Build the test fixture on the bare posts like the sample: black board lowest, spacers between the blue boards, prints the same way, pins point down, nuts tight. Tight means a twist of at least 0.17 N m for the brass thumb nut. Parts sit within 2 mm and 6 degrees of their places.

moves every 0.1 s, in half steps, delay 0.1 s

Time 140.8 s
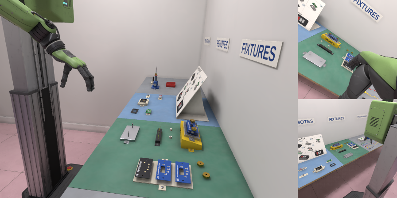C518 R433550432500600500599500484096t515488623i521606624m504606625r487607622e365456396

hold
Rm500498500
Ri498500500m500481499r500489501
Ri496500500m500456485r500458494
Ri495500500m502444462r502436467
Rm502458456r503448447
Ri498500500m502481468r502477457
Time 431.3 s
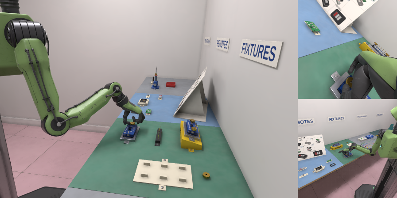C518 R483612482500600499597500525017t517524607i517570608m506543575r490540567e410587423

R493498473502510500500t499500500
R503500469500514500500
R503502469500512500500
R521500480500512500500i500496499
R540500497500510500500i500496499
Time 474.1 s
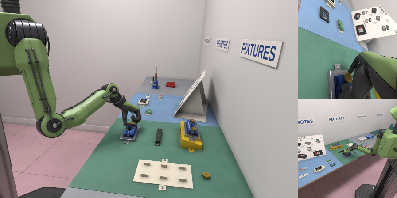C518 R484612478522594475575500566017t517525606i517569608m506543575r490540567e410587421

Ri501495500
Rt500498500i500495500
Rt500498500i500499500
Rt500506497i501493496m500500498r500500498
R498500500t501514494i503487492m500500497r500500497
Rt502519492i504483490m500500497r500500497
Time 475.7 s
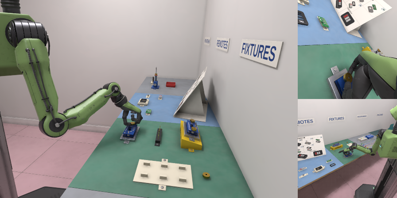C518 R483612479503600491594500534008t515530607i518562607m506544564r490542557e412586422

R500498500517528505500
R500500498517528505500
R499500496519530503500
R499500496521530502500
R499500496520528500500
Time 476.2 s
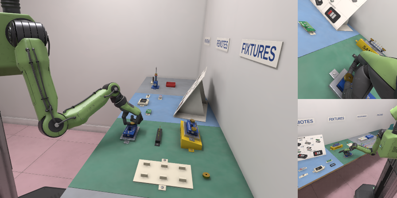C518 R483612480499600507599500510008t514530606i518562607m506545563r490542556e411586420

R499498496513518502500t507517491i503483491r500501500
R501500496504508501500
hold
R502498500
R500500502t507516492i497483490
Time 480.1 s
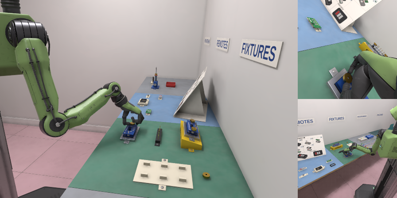C518 R484612479502600494596500529016t517525606i517569608m506543575r490540567e412586421

R498500502484472493500
R500500502484472493500
R500500500484472493500
R500500502486472490500
R498500502486472490500
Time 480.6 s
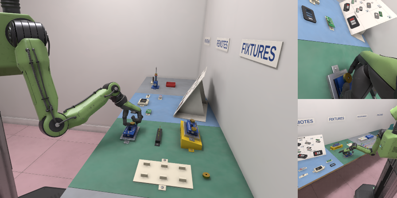C518 R484612478513597480584500554016t517525606i517569608m506543575r490540567e411586421

R498500500486474490500
R498498500491484494500
R500500500
hold
hold
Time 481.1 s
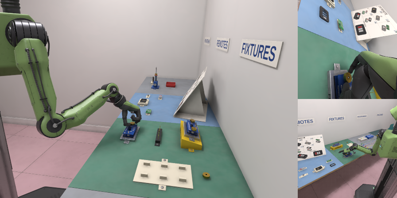C518 R484612478521594475575500566016t517525606i517569608m506543575r490540567e410586421

R498500502502500500500t501504500i501495500
Rt501505500
R498500502i501495500
Rt500498500i501495500
Rt500501498i500496498m500500499r500500499
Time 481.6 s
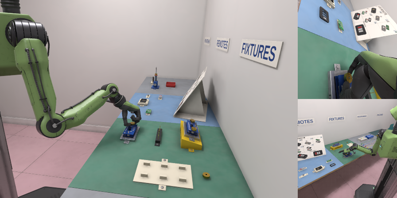C518 R484612478522595476575500566011t517528607i518565608m506543575r490540567e409587421

Rt501509496i502490495m500500497r500500497
Rt502518492i503485490
Rt502518492i503484491m500500497r500500497
R500498500505510503500t502519492i502483491m500500497r500500497
R500498500512522508500i502483491m500500497r500500497
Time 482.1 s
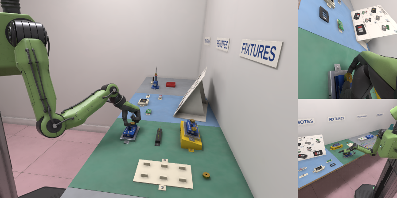C518 R484612478520595476577500564008t517530606i520562607m506543571r490540563e410587421

R500498500514528510500m500500497r500500497
R500498500514528510500t504519491m500500497r500500497
R500498500514528510500
R500500500516528507500t505519490m500500497r500501497
R502500500517530507500
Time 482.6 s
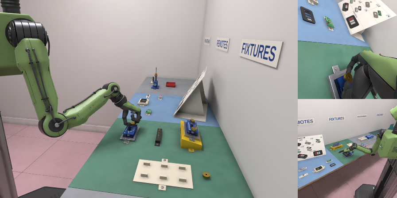C518 R483612479508598484589500546007t515530607i522562607m506543567r490541559e411586422

R502498500517530507500m500500497
R502498500517530507500t507518490m500501498r500501499
R502500498517528505500
R502500498519528505500
R504498497519528503500
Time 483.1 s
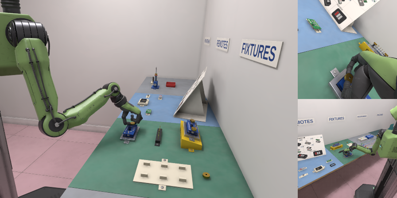C518 R483612480500600500598500520007t516531606i522562607m506544563r490542556e412586421

R504498497521530502500t506516491i499484492m500501499r500501499
R503500495521528502500
R503500493514520502500t502515492i500485491
Rt497512494i503488492
Rt495507496i501494495
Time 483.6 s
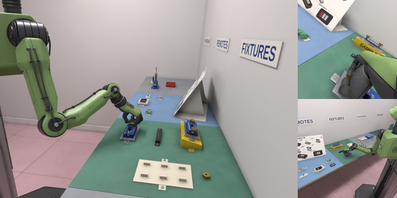C518 R484612481500599514600500502002t524534605i520557607m506545562r490543555e411586419

R496500489t495505497i500496496
R499500496t494503498i498497497 B500500500
R499500494i500496497
R499500494502500500500t494504497
hold
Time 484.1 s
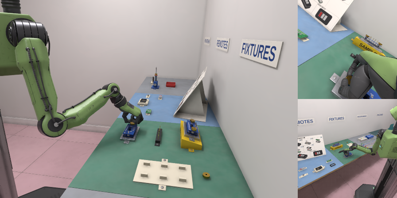C518 R484612481500599514600500502005t524532607i518559607m506545562r490543555e411586419

hold
R501500496
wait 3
Rt497504498i501497498
Rt498501499i500499499
Rt500499500i500501500
R500500498t499498500i499502500
Rt499497500i500504500
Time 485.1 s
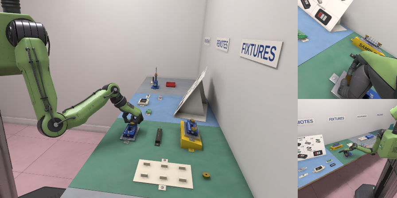C518 R484612481500599514600499502007t526530607i518560608m506545562r490543555e412585419

Rt498496501i499504500
Rt496492499i499509500m500499505r500498504
Rt495492499m500499506r500497506
Rt492495499m500500506r500498508
Rt495501500m500500506
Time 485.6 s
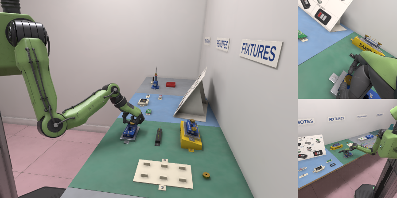C518 R484612480500599514600500502019t522522607i517568608m506544566r490541559e411586419

Rt497503500m500500505r500500504
Rm500499505r500500503
hold
hold
hold
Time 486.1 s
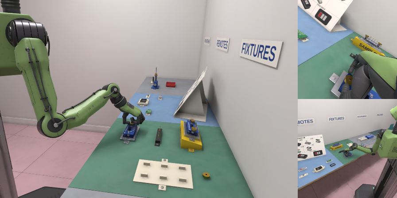C518 R484612481500599514600500502018t517523606i517570608m506544574r490540566e411586419

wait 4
R494502491498500500500i500499500
R489504484494498501500t500504499i501496499m500500499r500500499
R489502486488490502500t500501500i500498500m500500499r500499500
R495500495482480501500i500501500m500500501
R500500502480474500500i500502500m500500501
R500500502479472498500i500501500
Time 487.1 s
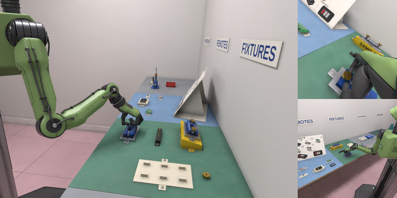C518 R482612478499600505599500511016t517525606i517569608m506544574r490540566e412585419

R500500500481472497500r500501500
R500500500481472495500
R500500502483470495500
R500500502483472495500
R500500502485472495500
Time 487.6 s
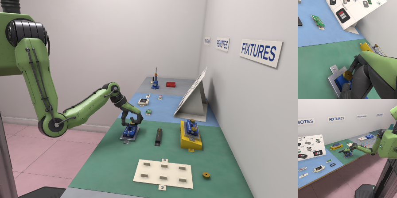C518 R483612477504599488593501536017t517525606i517569607m506544575r490541566e412586420

R500500502484472493500
R498500502484472493500
R498500502486472492500
R498500502486472490500i500499501
R498502500486474490500
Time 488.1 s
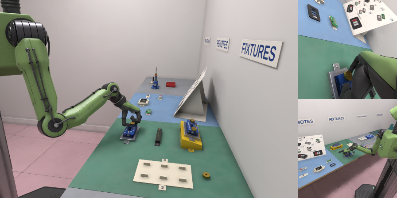C518 R483612477513597478583501556017t517525606i517569607m506544575r490541566e411586421

R498502500491482494500
Ri500499500
hold
hold
R502502502t500505500
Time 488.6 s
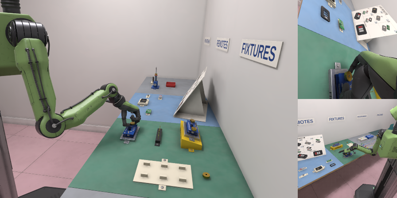C518 R483612478522594475575501566017t517525606i517569608m506544575r490541566e409586420

R505502505502502502500
R505502505
hold
Rt500500499i500496498
Rt501507496i502489495m500500497r500500498
Rt502514493i503484492r500500497
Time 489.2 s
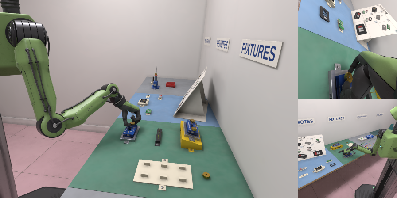C518 R484612478521595475576501565012t517529606i517568608m506544575r490541566e410587421

R500500500502502500500t502516493i503485493m500500497
R500498500507512503500t502518493i503485493m500500497r500500497
R500498500510522508500m500500497r500500497
R502498500512528510500i502484493m500500497
R502500500514528510500t503517491m500500497r500500497
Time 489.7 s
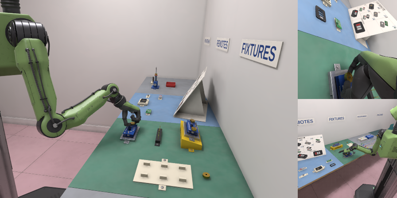C518 R484612478515596478582501558008t516531606i519564606m506544569r490541561e411586422

R502500500516528507500m500500497
R502500498516530507500
R502500498516530507500t506519490m500500497r500501497
R500500498516530507500
R500500500517528505500
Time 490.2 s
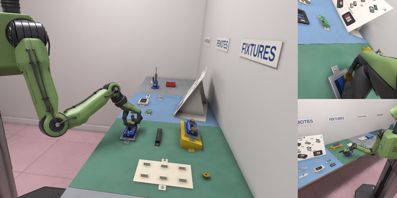C518 R483613478503599489593501536007t514531606i518563606m506544565r490541557e412586421

R500500500517528505500t506518491m500501498r500501499
R500498500519528503500
R500500500519530503500
R500500500521530502500
R500500500521528502500
